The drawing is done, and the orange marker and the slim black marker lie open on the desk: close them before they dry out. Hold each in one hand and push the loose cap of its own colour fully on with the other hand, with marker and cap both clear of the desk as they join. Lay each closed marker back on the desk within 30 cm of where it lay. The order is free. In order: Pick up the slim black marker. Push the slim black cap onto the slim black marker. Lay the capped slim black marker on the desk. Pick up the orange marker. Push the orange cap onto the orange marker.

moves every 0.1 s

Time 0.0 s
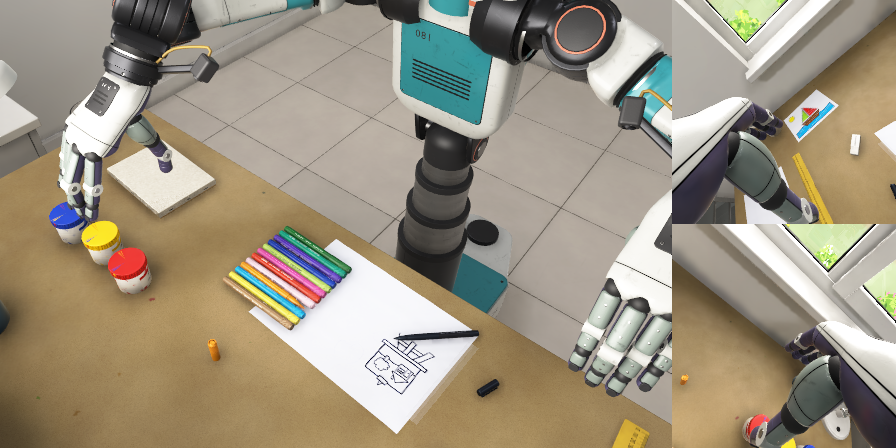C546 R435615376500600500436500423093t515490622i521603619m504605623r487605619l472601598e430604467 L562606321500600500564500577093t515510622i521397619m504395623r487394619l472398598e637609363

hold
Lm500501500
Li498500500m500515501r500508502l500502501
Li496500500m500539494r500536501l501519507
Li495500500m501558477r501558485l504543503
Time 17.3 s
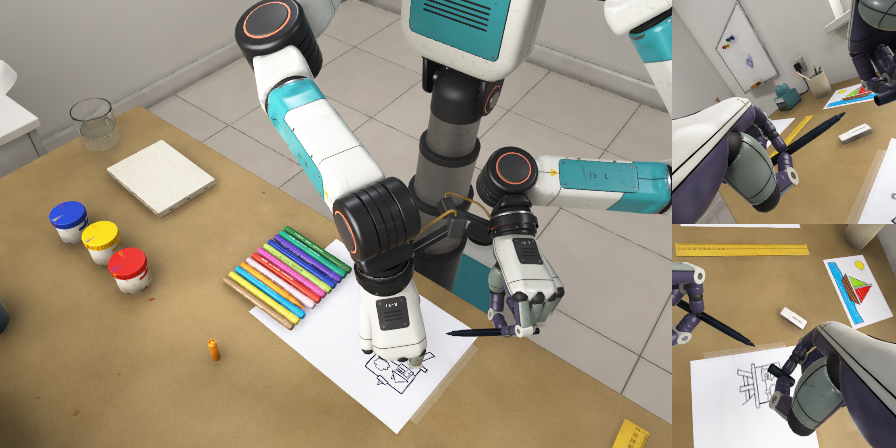C546 R523655350511587549514547413000t518538603i519557603m507532570r492528565l484531557e481593423 L554657350489587452479545587000t518462604i519445603m507467570r492471564l483469557e637625395

L493500503
hold
hold
R501501499500498498500 L499501500499502502500
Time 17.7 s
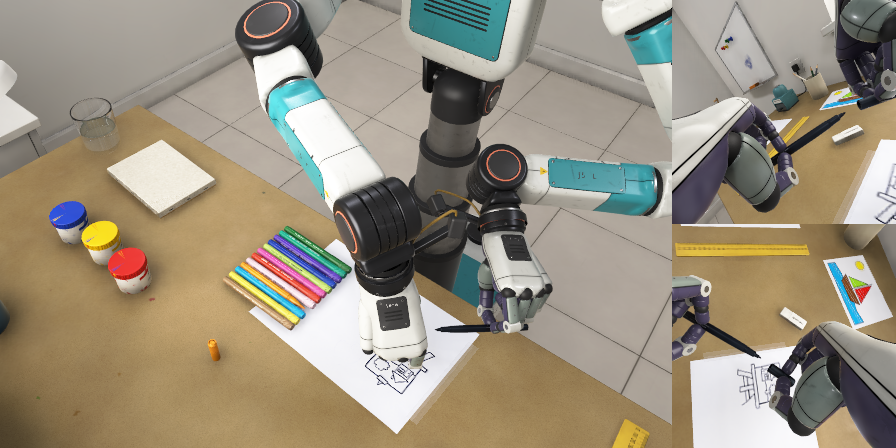C546 R523655350511587549514547413000t518538603i519557603m507532570r492528565l484531557e481593423 L552657351489587452480545587000t518462604i519445603m507467570r492471564l483469557e636627395

R502501499500497496500 L498501499499503504500
R503501499500498497500 L498501499499502504500
R503500500 L497500500
L498500500
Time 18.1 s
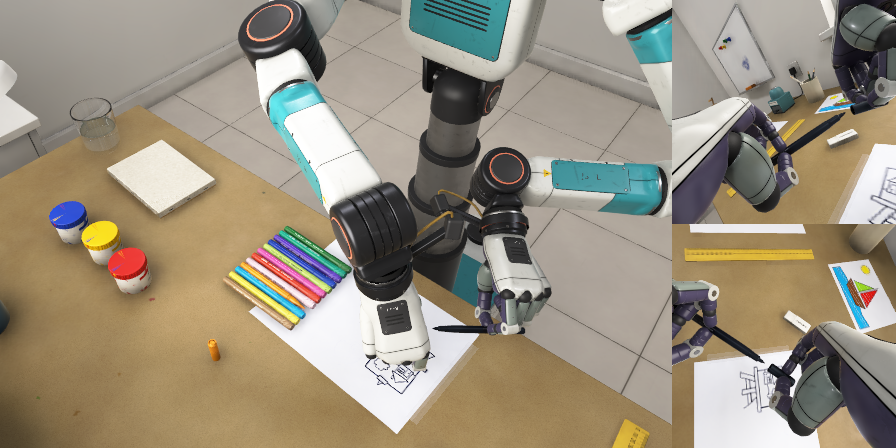C546 R524655350513586549518546413000t518538603i519557603m507532570r492528565l484531557e482594423 L551658350483586451480545587000t518462604i519445603m507467570r492471564l483469557e637626395

R501500501
hold
hold
R501499500 L498499501
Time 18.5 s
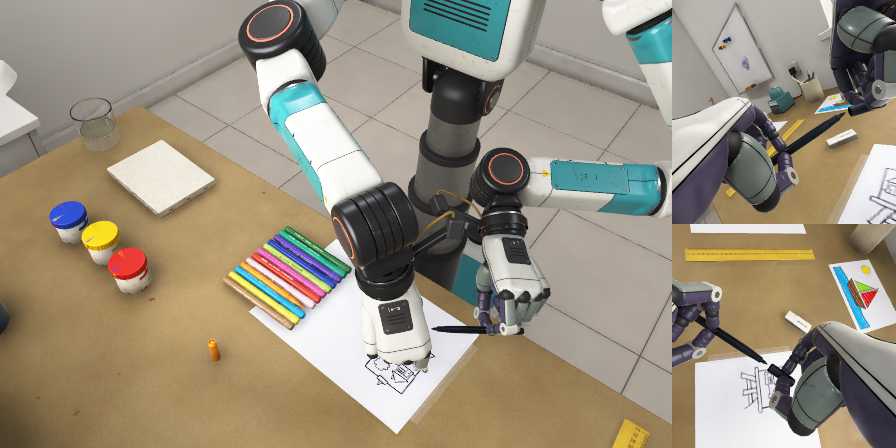C546 R524655350513586549518546413000t518538603i519557603m507532570r492528565l484531557e482594423 L551658350483586451480545587000t518462604i519445603m507467570r492471564l483469557e637626395

R503499500 L497499501
R503499500t501517489i504482485 L497499501
R502499501 L498498500
R502499501 L498498500
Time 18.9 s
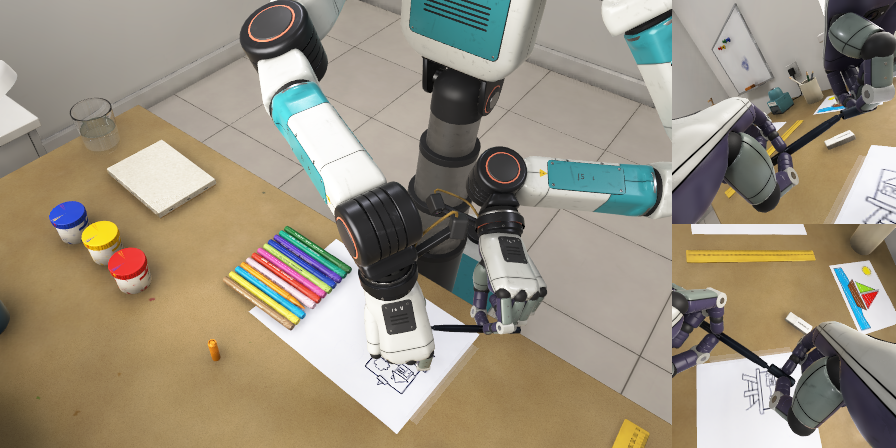C546 R525655350513586549518546413000t518538603i519557603m507532570r492528565l484531557e482594423 L550658350483586451480545587000t518462604i519445603m507467570r492471564l483469557e636627396

R502500501 L498498500
R502500500 L499499500501500499500
R502499500499500501500 L499499500501500498500
R502498501499500505500 L498497500500500495500
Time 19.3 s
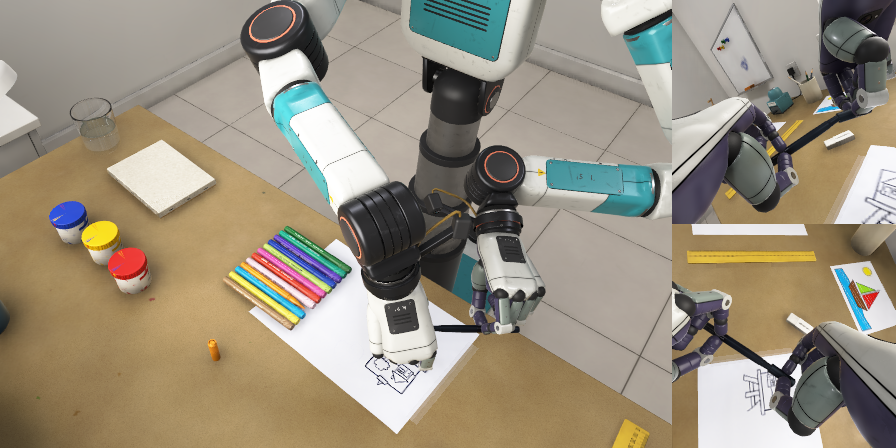C546 R526655350513587548518546413000t518538603i519557603m507532570r492528565l484531557e482594423 L549657350485586452481545587000t518462604i519445603m507467570r492471564l483469557e635627395

R502498501499500508500 L498495501501500493500
R502498500499500509500 L499494501501500491500
R502498500499500509500 L499494500501500491500
hold
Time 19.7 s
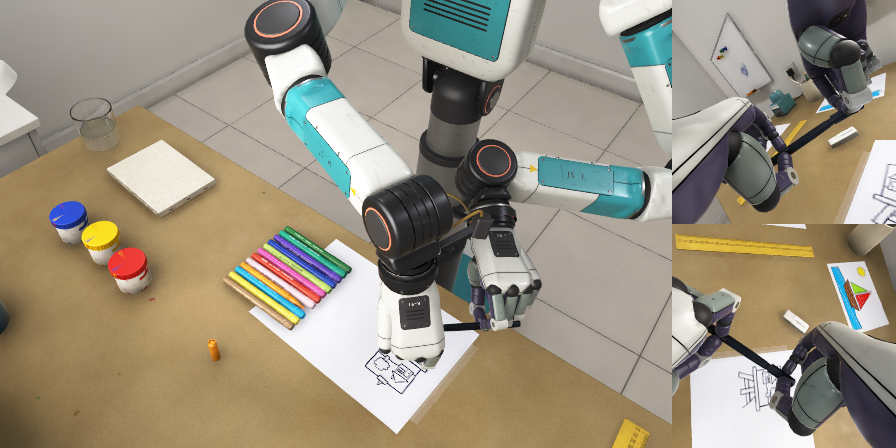C546 R526654350502588547512547412000t518538603i519557603m507532570r492528565l484531557e484592421 L549655350496588453486546588000t518462604i519445603m507467570r492471564l483469557e631629394

R500499500499500502500 L500498500
R500499501
hold
hold
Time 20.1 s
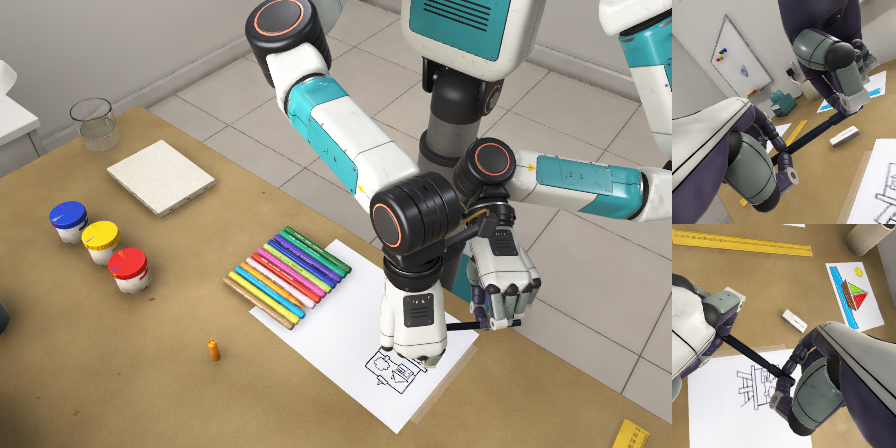C546 R526654350500588547511546412000t518538603i519557603m507532570r492528565l484531557e484591421 L549655350496588453487546588000t518462604i519445603m507467570r492471564l483469557e630629393

R502500500500501501500 L498499500500500498500
R504499501500502502500 L496498500500500497500
R505499501500503502500 L496498500
R506499502500503500500 L496499500
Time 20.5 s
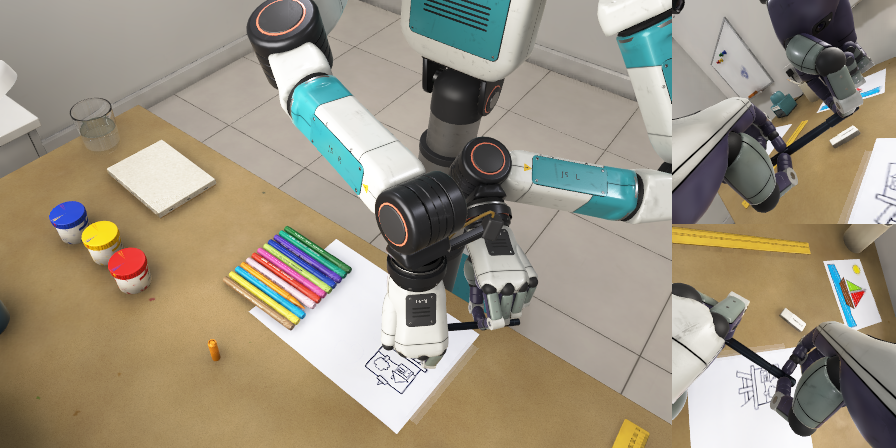C546 R527654350499588547507547412000t517539603i519557604m507532570r492528565l484531557e485591421 L548654350499588453488547588000t517462604i519445603m507467570r492471564l483469557e629630393

R507499502500502499500 L495499500500500500500
R507499502500502499500 L494499500
hold
R508499502
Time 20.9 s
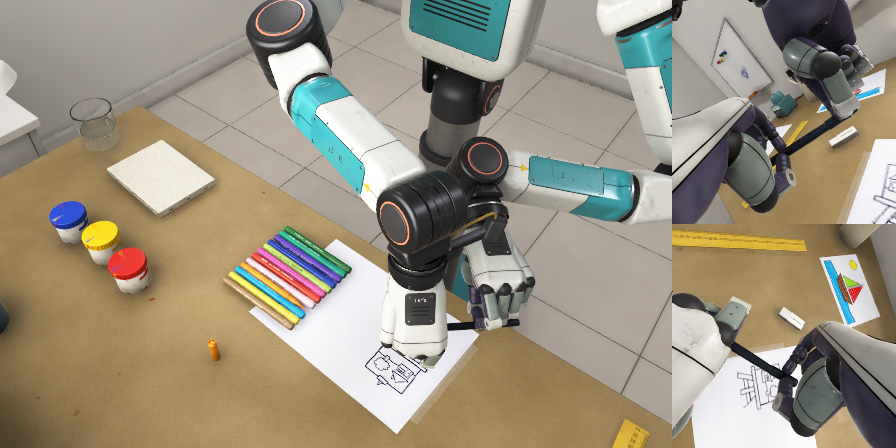C546 R527654350502588547504547412000t515539603i519557604m507532570r492528565l484531557e485591421 L547654350499588453488547588000t515461604i519445603m507467570r492471564l483469557e627631393

hold
hold
hold
R508499501 L495499500
hold
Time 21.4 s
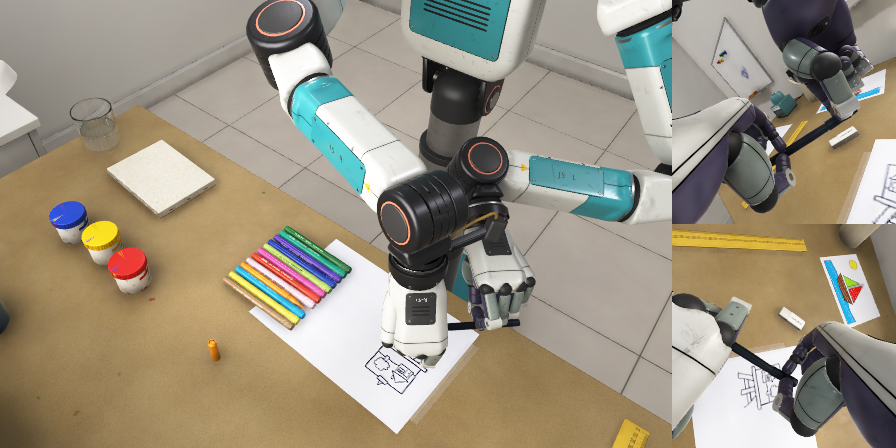C546 R527654350502588547504547412000t515539603i519557604m507532570r492528565l484531557e485591421 L547654350499588453487547588000t515461604i519445603m507467570r492471564l483469557e627631393

R508499502t506516490i505481484
R508499502 L496500500
Lt506482487i504517486
hold
hold
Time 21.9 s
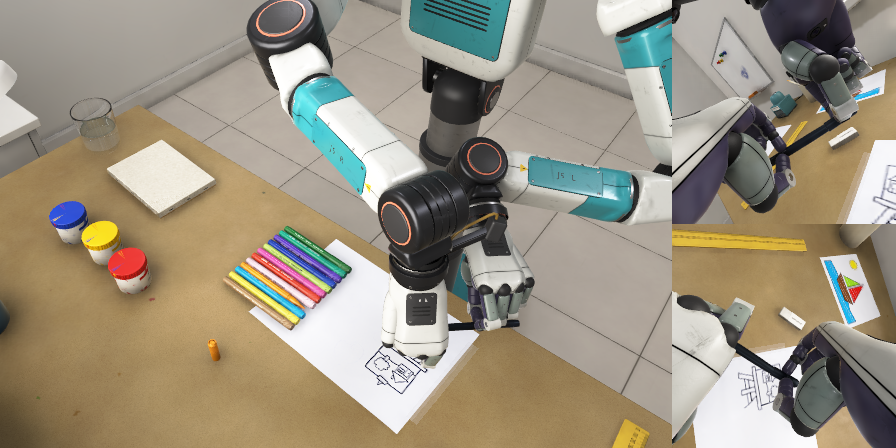C546 R527655350502588547503547412000t515539603i519557604m507532570r492528565l484531557e485591421 L547654350499588453487547588000t515461604i519445603m507467570r492471564l483469557e627631393

R506499501500498500500 L498499501
R504499501500497500500 L500499501
R502498500500496500500 L502500501e502497497
R500499500500496500500 L502500501
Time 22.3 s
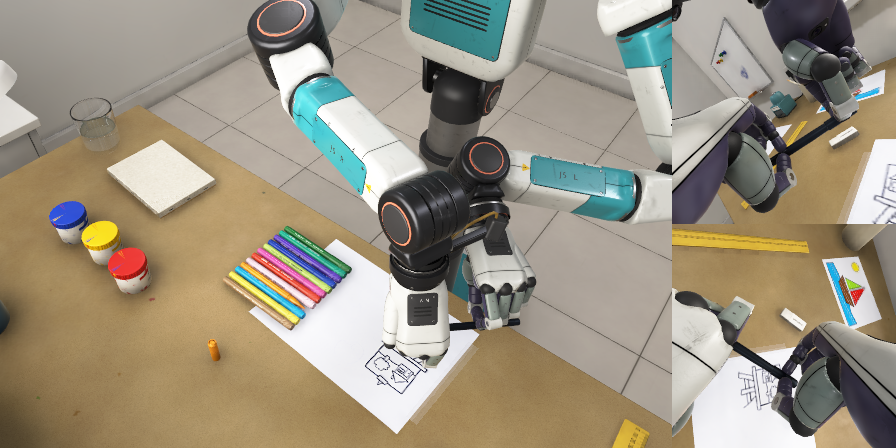C546 R527654350500588547506547412000t516538603i519557604m507532570r492528565l484531557e485591421 L548654350499588453488546588000t517462604i520445603m507467570r492471564l483469557e628630393

R499499500500496500500 L502500501
R499499500 L503500501
L502499500
R498500500
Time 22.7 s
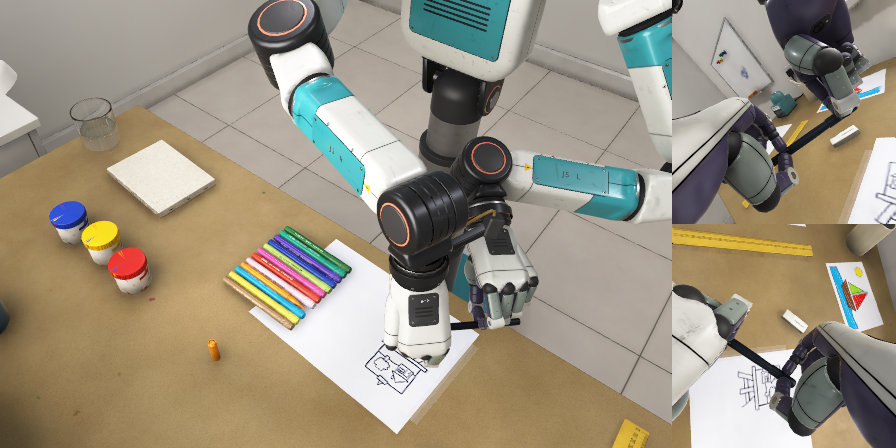C546 R527654350499588547510547412000t518538604i519556603m507532570r492528565l484531557e485591421 L548654350499588453488546588000t518462604i520445603m507467570r492471564l483469557e629629392

hold
hold
Rt502513492i503487490
Rt501505497i501496497r500500499l500500501
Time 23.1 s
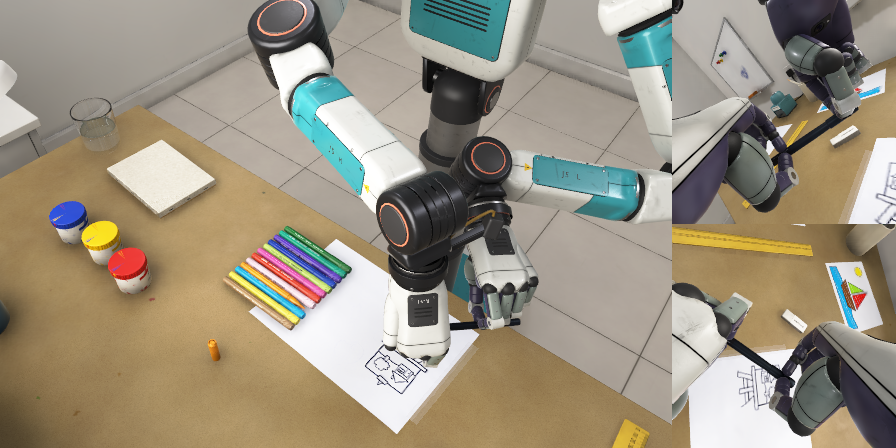C546 R527654350499588547510547412000t518538604i519555602m507532570r492528565l484531557e485591421 L548654350499588453488546588000t518462604i520445603m507467570r492471564l483469557e629630392

Rt500500499i500501501r500500501l499500500
Rt500499500i500502501r499500500l501500500
Rr500500499l501500500
Rt500499500i500501500r500500499l501500500
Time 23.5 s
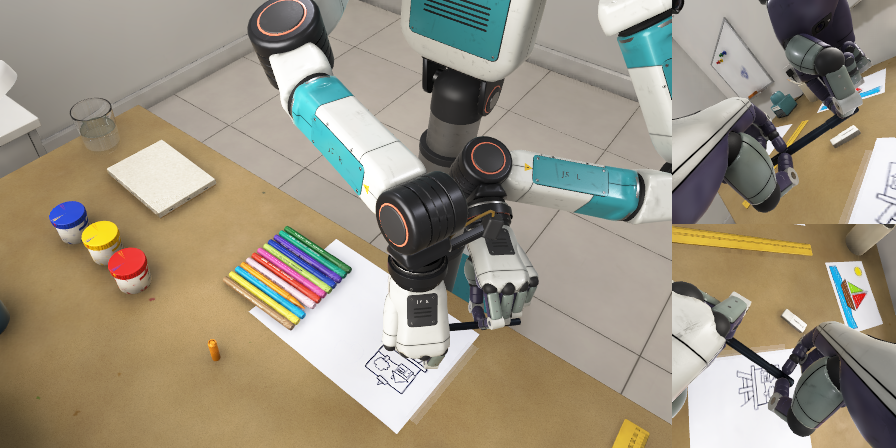C546 R527654350499588547509547412000t518537604i519558604m507532570r492528566l483531556e485591421 L548654350499588453488547588000t518462604i520445603m507467570r492471564l483469557e629629392

Rt499497501i499502500
Rt499493500i498508501m500501505r500500503l500499504
Rt499489499i497512501m500502510r499501506l499500509
Rt500492499i498513501m500502511l499500507
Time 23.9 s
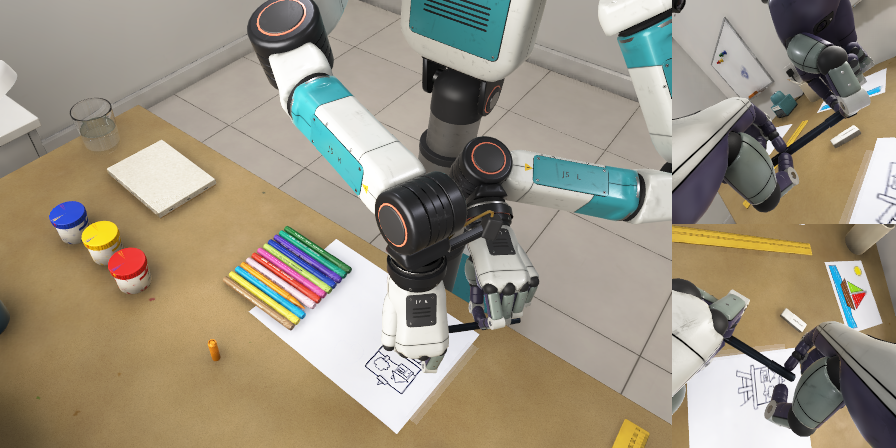C546 R527654350499588547509547412007t517528604i518567605m507533576r492529570l483530561e485591421 L549654350499588453488547588000t518462604i520445603m507467570r492471564l483469557e629629392

Rt500496500i499505501m500501506l499502509
Ri500499500m500501503r500501503
R500499500t500501500m499502506r500501503l500501506
R494499499r500501503 L503500501
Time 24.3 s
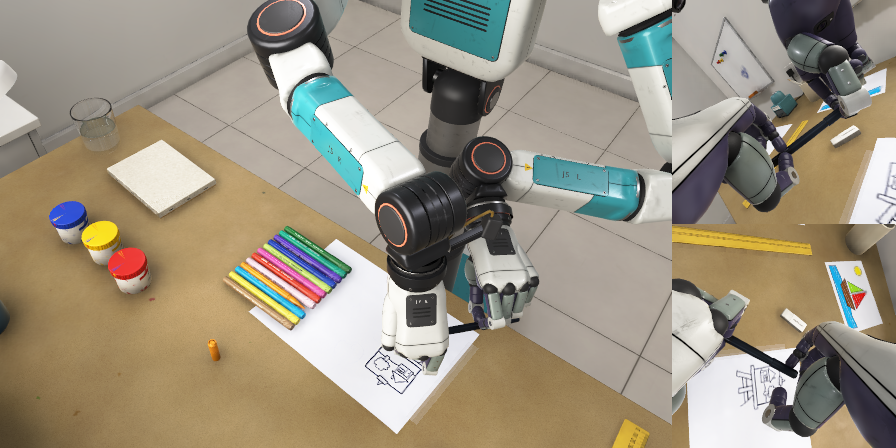C546 R526654350499588547509547412011t518526604i517569605m506535583r492530575l482532568e485591421 L549654350499588453488546588000t519462604i520445603m507467570r492471564l483469557e629629392

R486498498r500501503l500501503 L507500501
R476493497m500501502 L511500502
R468489499t500497500i500502500e481491505 L514501501501501500500
R467495514498506501500t499494501i499505500e464496516 L514508495506503499500
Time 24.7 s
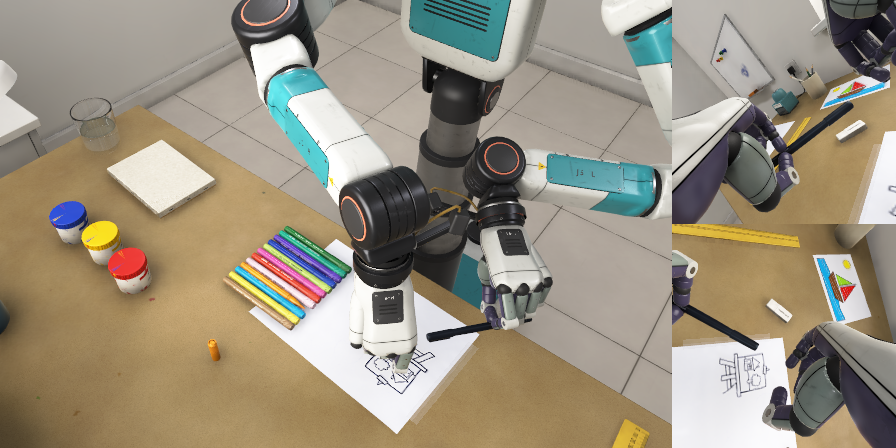C546 R515651350499589546508546412012t518526604i517570605m506536586r492531578l482532570e480589422 L554655350499589455489545589000t519462604i520445603m507467570r492471564l483469557e634626393

R469504531496512502500t499491503i499509500e451505528 L512514489511506499500
R469509539495515502500t498489504i498510503e450509535 L511517487513507499500
R470509540495515502500t498489508i499508507e456508537 L512517487514507499500
R471509539496515502500t499488512i499511513e462507537 L512518486514507499500
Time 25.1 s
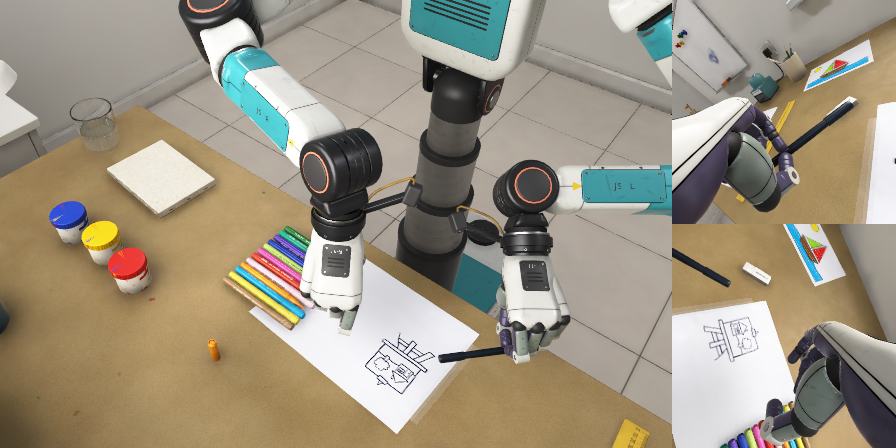C546 R503655367505592539487539409031t516513610i516581610m506536586r492531578l482532570e459592437 L558663345497596473500527596000t519462604i520445603m507467570r492471564l483469557e642616388

R470510538496515502500t501490512i500510513e466507538 L511518485514508499500
R470510538496515502500t500494508e469507540 L511518486514508499500
R471509538495515502500i500503503e473506541 L511517486514507500500
R471509538495515502500e476506542 L510519488512506500500
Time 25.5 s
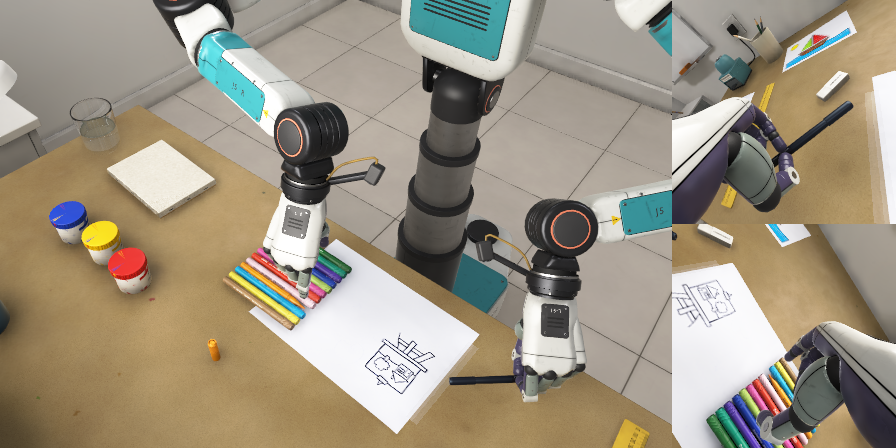C546 R490659383510595529465531412043t516505621i515590621m506536586r492531578l482532570e446595455 L563672339496600494510506599000t519462604i520445603m507467570r492471564l483469557e646606384

R470509539496515502500e478505543 L507521490509505500500
R470509540496515502500e481504545 L503522496505503500500
R470509539496515502500e484504546 L501521499
R470510539496515502500e487503546 L501518501
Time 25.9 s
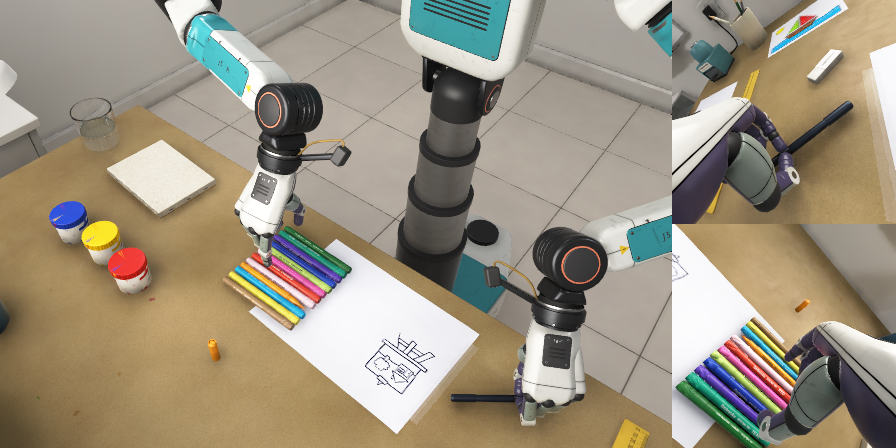C546 R477664400513597520444524420043t515505621i515590621m506536586r492531578l482532570e438597475 L564681338497600501514499599000t519462604i520445603m507467570r492471564l483469557e646607384

R473509536496514502500e489501543 L501513500
R484505522497509501500 L500506500
R495502507
R500500500
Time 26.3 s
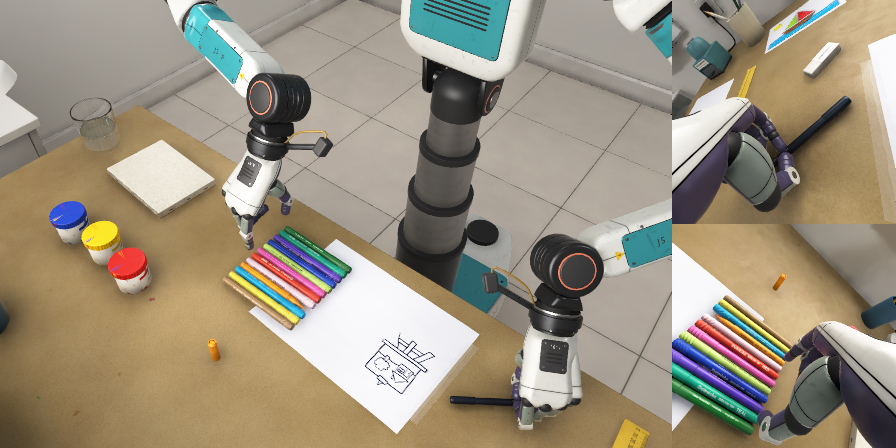C546 R472666408514598515436520426043t515505621i515590621m506536586r492531578l482532570e435597487 L564684338497600501514500599000t519462604i520446603m507467570r492471564l483469557e645609385

hold
Lt502485491i503512491
Lt501495497i501504497r500500499l501500500
Lt500501500i500499500r500500501l500500501
Lr499500500l500500501
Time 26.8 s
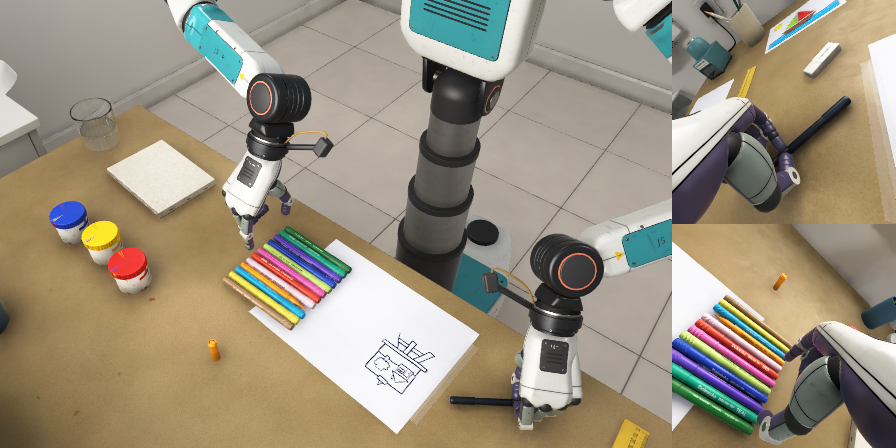C546 R472666408514598515436520426043t515505621i515590621m506536586r492531578l482532570e435597487 L564684338497600501514500599000t519463604i520445602m507467570r493471564l483469556e645609385

Lt500501500r500500499l500500501
Lt500501500i500499500r500500499l500500499
Lt500504501i500498501
Lt499507500i499492502m500500504r500500503l500500504
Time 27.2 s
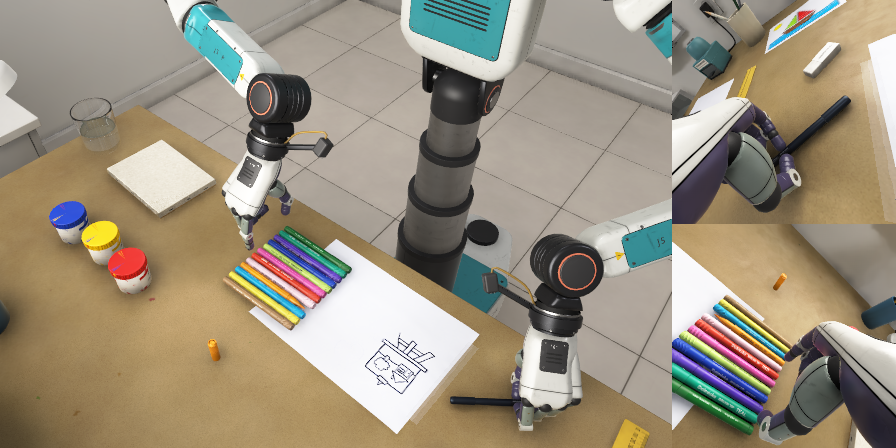C546 R472666408514598515436520426043t515505621i515590621m506536586r492531578l482532570e435597487 L564684338497600501514500599000t519464605i520443603m507467570r492471564l483469556e645609385

Lt498511500i498487503m500499510r499499507
Lt499508500i498489502m500499511r499499506l500499510
Lt500503500i499495501m499498511l500500505
Lt500499499m499497508r500499503l500500506
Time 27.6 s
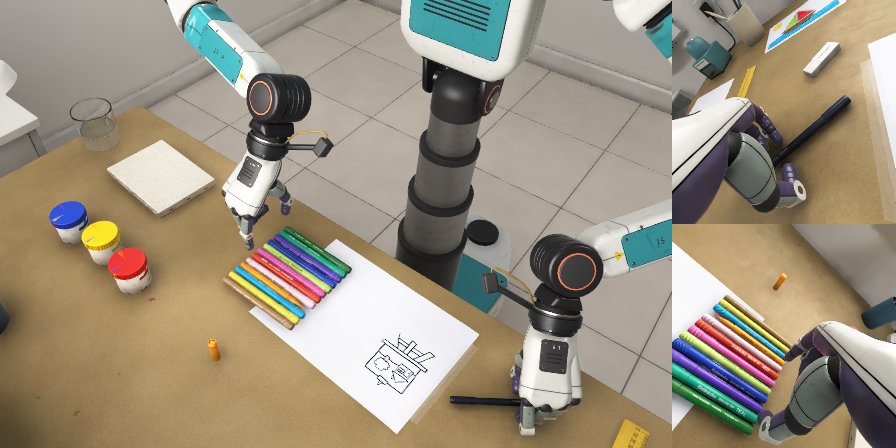C546 R472666408514598515436520426043t515505621i515590621m506536586r492531578l482532570e435597487 L564684338497600501514500599010t518474605i518432605m507466581r492470572l482469564e645609385

L500499500r500499503l500500505
L500494500i499500500r500499503
L500486500r500499503
L500468500r500499503l500499502
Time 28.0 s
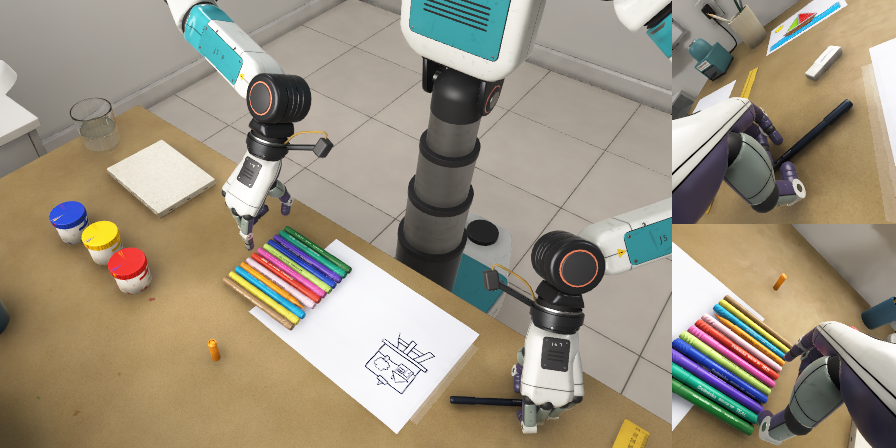C546 R472666407514598515436520426043t515505621i515590621m506536586r492531578l482532570e435597487 L564681338497600501514500599010t518473604i517432605m506464586r492469576l482469568e646607384

L500456500i500501500l500499502
L500469500l500499502
L500489501
hold
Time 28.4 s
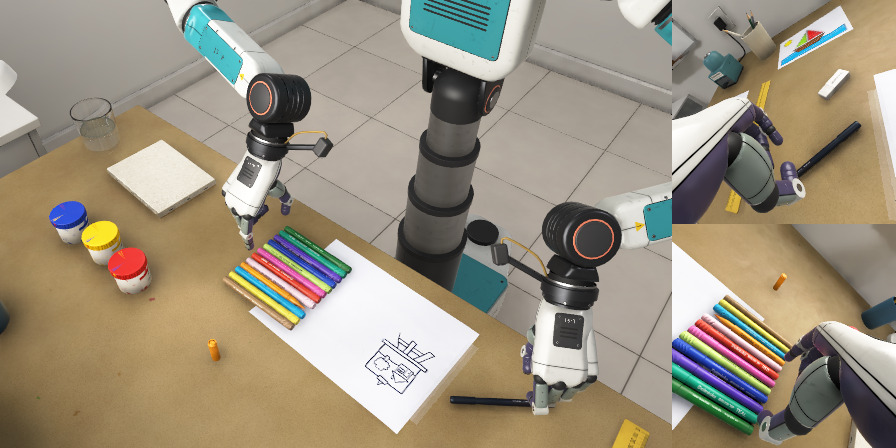C546 R472666407514598515436520426043t515505621i515590621m506536586r492531578l482532570e435597487 L564669338497600501514500599009t518473604i517432605m506464586r492468578l482468570e648600381

hold
R514503487
R528507474500499500500
R534509468
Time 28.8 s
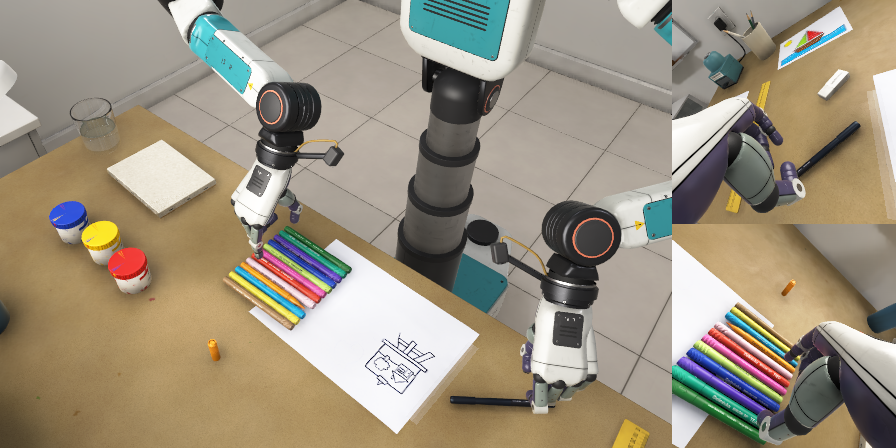C546 R477667402514598515436521426043t515505621i515590621m506536586r492531578l482532570e438600479 L564669338497600501514500599009t518473604i517432605m506464586r492468578l482468570e648600381

R533509469500499500500e520512459
R533509470500499500500e522510460
R531510471500499500500e524511464 L497500500500501500500t500502500i500498500
R521514481e518511479 L479500503500508500500
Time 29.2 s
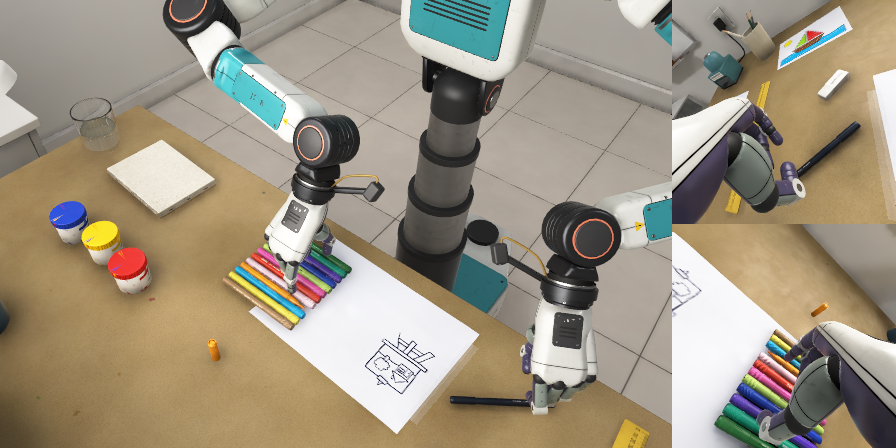C546 R491672388514598516437521425043t515505621i515590621m506536586r492531578l482532570e447606462 L564669338497600501515500599010t518473604i517432605m506464586r492468578l482468570e648600381

R507516494e509508494 L459499507500515500500
R495510505 L450498509499518499500m500500501
R488503510 L449498509499519500500
R484500513 L450499509500519500500
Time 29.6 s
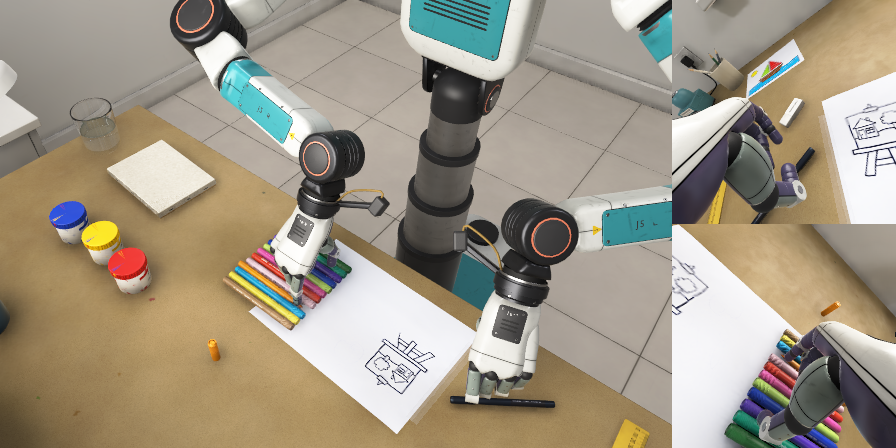C546 R491676388513598516437521425043t515505621i515590621m506536586r492531578l482532570e448607463 L544669341498600501539500592012t518474604i518430605m506464587r492468578l482468570e637612379

R482500515 L450499509500519500500
R481500516 L449499509500519500500e466515489
R481499515 L450499509500518500500e464512488
R481499515 L450498509500518500500
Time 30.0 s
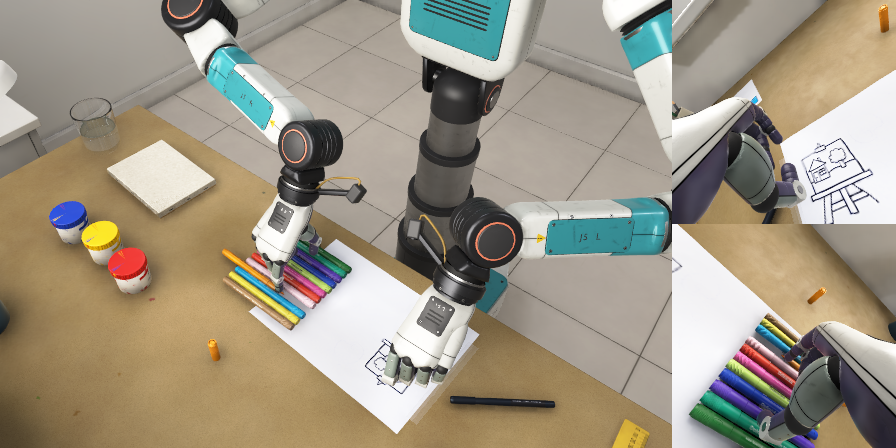C546 R483676395514598516437521425043t515505621i515590621m506536586r492531578l482532570e443606472 L522668346499600501563500577012t518474604i518430605m506464587r492468578l482468570e621619375

R481500515 L450498509500519501500
R481500516e490492518 L450498508499519501500
R483499514e491491516 L450499508499518500500
R490494509 L449499509500518500500
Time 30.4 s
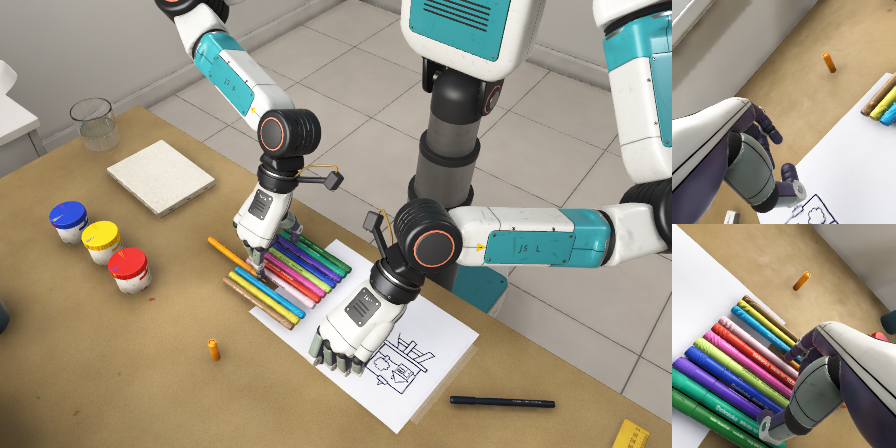C546 R475676402513598516437521425043t515505621i515590621m506536586r492531578l482532570e439603480 L500668350500600501582500557012t518474604i518430605m506464587r492468578l482468570e603622372

R495488503t500500499i500498498 L450498509500519500500
R490483502498500502500t500505492i500494492 L450498509500519501500
R481483503496500504500t500508488i500491488 L450498508500518501500
R471491507494500505500t501511487i501490486 L450498509499518500500
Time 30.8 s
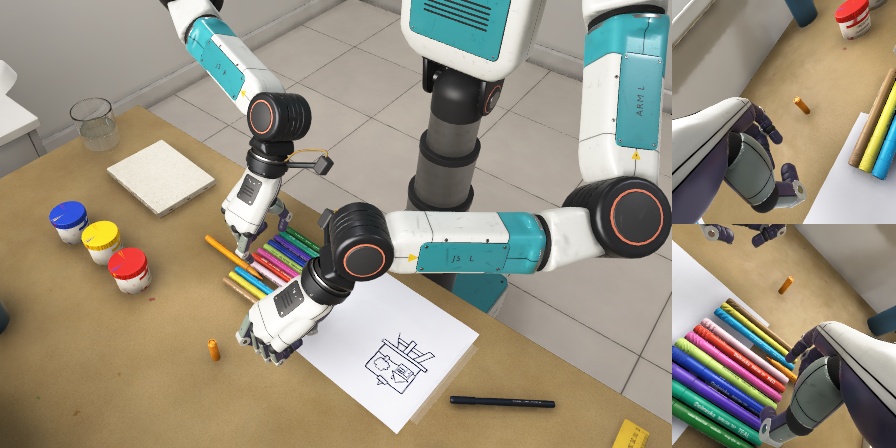C546 R471671403512598514437518424038t516508617i515586617m506536586r492531578l482532570e437599484 L481668353500600501594500534012t518474604i518430605m506464587r492468578l482468570e583621370

R465499508492500506500t501510491i502490491 L450498509499519500500
R463503508492500506500t501510494i502490495e494493528 L450499509500519500500
R465503508492500506500t501510497i501491499e495492525 L454498508500517501500
R478501505495500504500t500504498e498496516 L471499505500510501500
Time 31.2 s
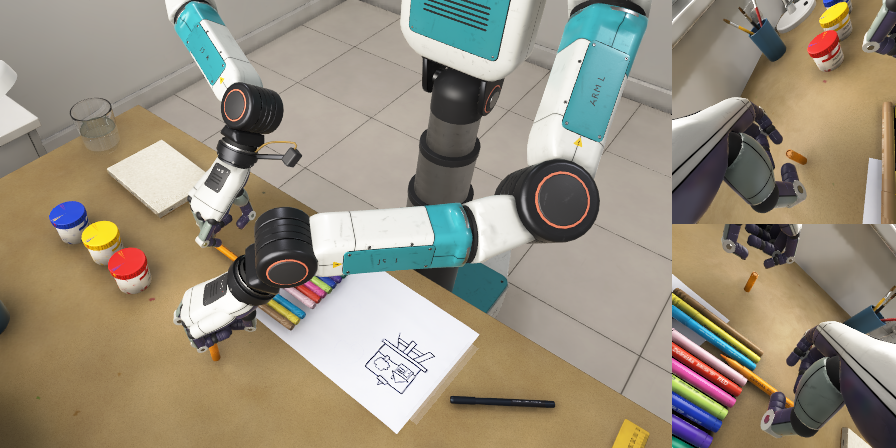C546 R454670406502600502436502423017t517523605i517572606m506536586r492531578l482532570e434596496 L456667358500600501600500504012t518474604i518430605m506464587r492468578l482468570e561615372

R493500502t500504500i500496500 L491499502
R500499500t500503500
Rt500500499i500497499 L503500500
R500500501t500504498i501493497m500499497r500499497l501499498
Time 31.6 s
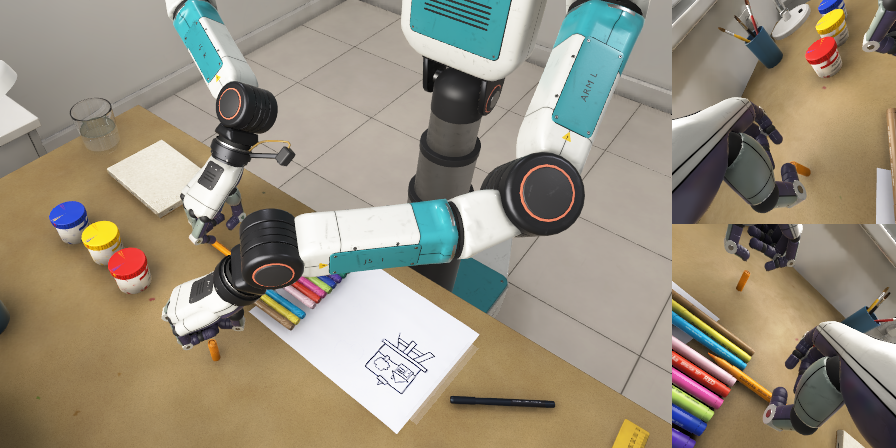C546 R452670406500600500436500423011t517526604i517569606m506536586r492531578l482532570e434596497 L455667358500600500600500501012t518474604i518430605m506464587r492468578l482468570e558615372

Rt500501500i500499500m500500501r499500500l501500501
R501510500500501500500t500502500i500498499m500501500l501500500
R502528500500503501500t500499501i499503501m500501502r500501501l500501502
R503536500
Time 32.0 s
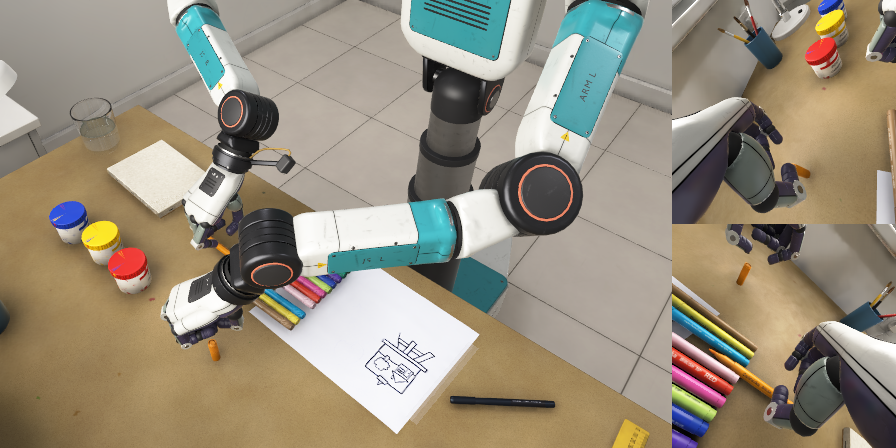C546 R452676407500600500434500424008t517528604i518566605m506536586r491531578l482532570e436599496 L454667359500600500600500501012t518474604i518430605m506464587r492468578l482468570e558615372

R502528500
R502515500e503506496 L501499500
R501506500 L501499500
hold
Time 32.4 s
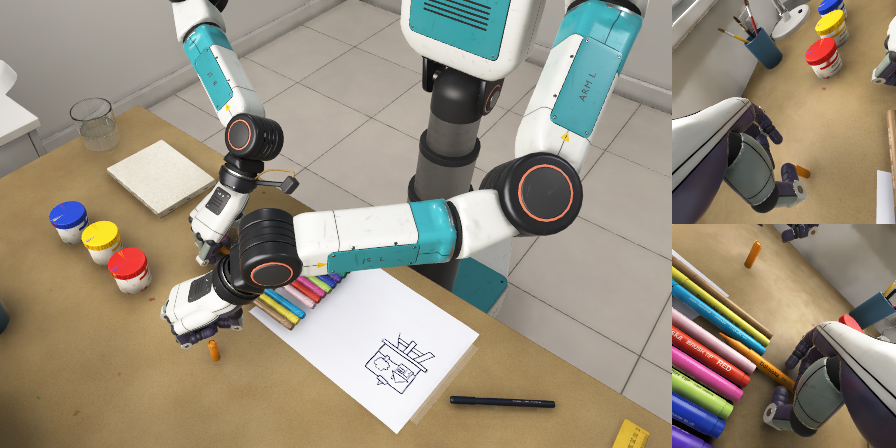C546 R452684406499600500434500425009t517527604i518567604m506536587r491532578l482533570e437603494 L454667359500600500600500501012t518474604i518430605m506464587r492468578l482468570e558615372

Ri500502501
R501501501
Rt500503500i500498501
Rt500505500i500496501
hold
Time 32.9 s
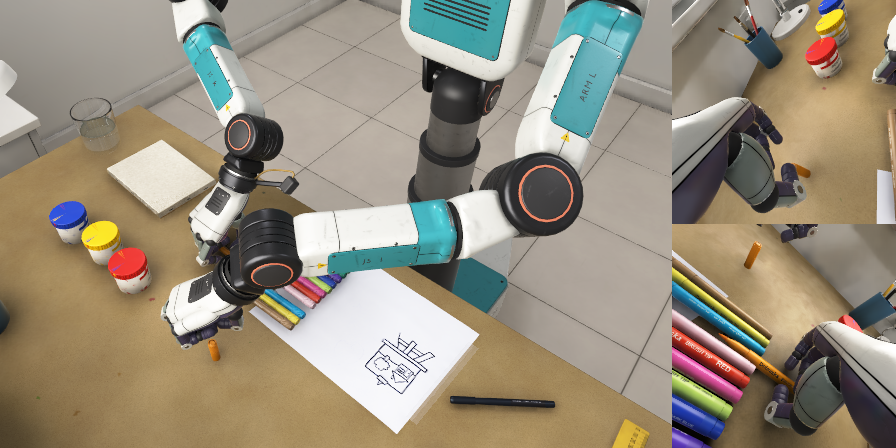C546 R452684406499600500434499425007t517529604i518565605m506536587r491532578l482533570e437603495 L454667358500600500600500501012t518474604i518430605m506464587r492468578l482468570e558615372

Rt501504500i501496500
Ri501495499
hold
Rt500502500i500496500
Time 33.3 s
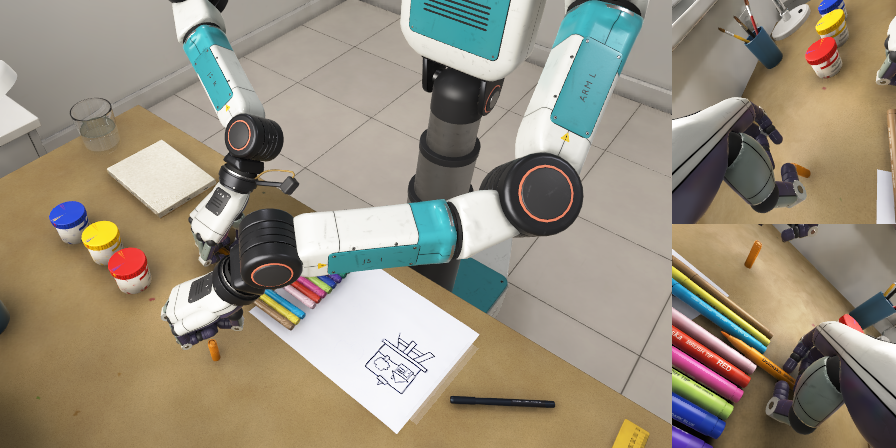C546 R452684406500600500434500425000t518533604i519559604m506536587r491532578l482533570e437603495 L454667358500600500600500501012t518474604i518430605m506464587r492468578l482468570e558615372

Rt500503500i501496500
Ri501496499
R501500501t500502498m500500499r500499499l501500500 L500499501
Rt501509494i502490493m500499496r500499496l501499497
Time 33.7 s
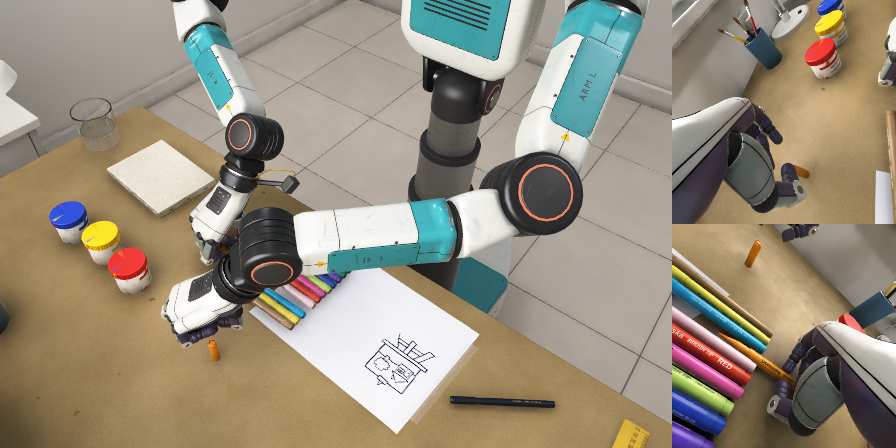C546 R453684407500600500434500425000t518535604i520558604m506536586r491532578l482532570e438603495 L454667359500600500600500501012t518474604i518430605m506464587r492468578l482468570e558615372

R500501500t502516489i503485488m500498496l502499496 L500500500
R500498499t502517489i502484487m500498496r500499496 L500500499
R501494499t502518489i500483488m500498496r500499496l502500496
R500492499t503518489m500498496r500499496l501499496 L500499500
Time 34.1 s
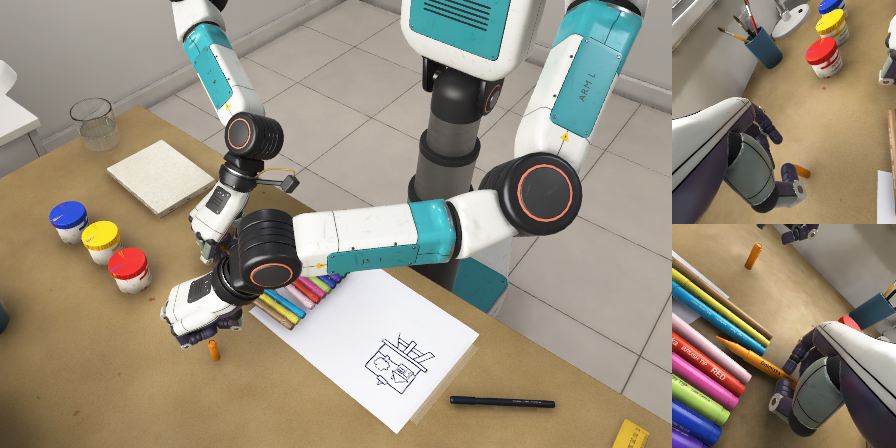C546 R453683406500600500434500425000t517537603i520556602m506534582r492531574l483531566e437603495 L454667359500600500600500501012t518474604i518430605m506464587r492468578l482468570e558615372

R500491501t503518488i503484489m500499496r500499496
R500488502m500499496r500499496l501499496
R500484501m500499496r500499496l501500496
R500485500m500499496r500499496
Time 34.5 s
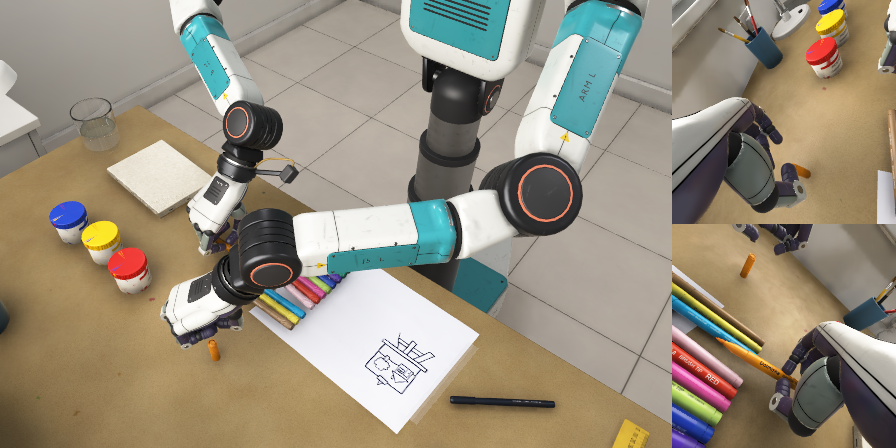C546 R453678406500600500434500425000t517537604i520556603m506533576r492529569l483530560e436601496 L454667359500600500600500501012t518474604i518430605m506464587r492468578l482468570e558615372

R500492500m500499496r500499496l500500497
Rm501499496r500500496
hold
Rt503518486m500500497r500500497l500501499
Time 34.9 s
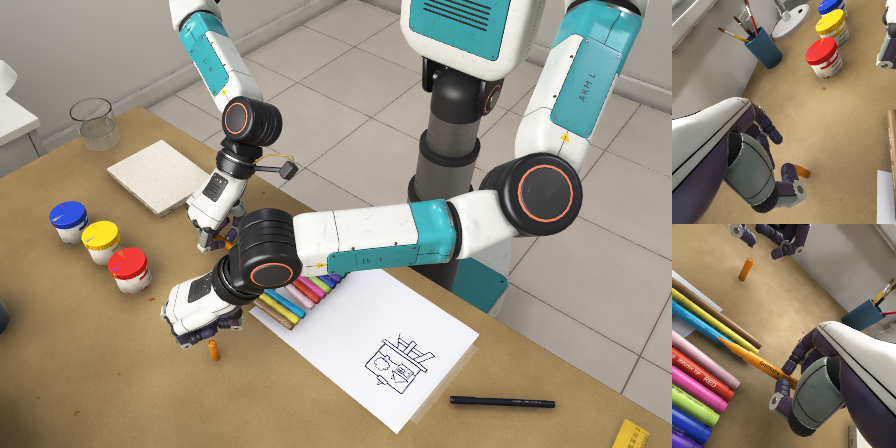C546 R453677406500600500434500425000t518537604i520556603m507532572r492529566l483530557e436600496 L454667359500600500600500501012t518474604i518430605m506464587r492468578l482468570e558615372

L500507497
L501522493499501500500
L501528492
L501523496
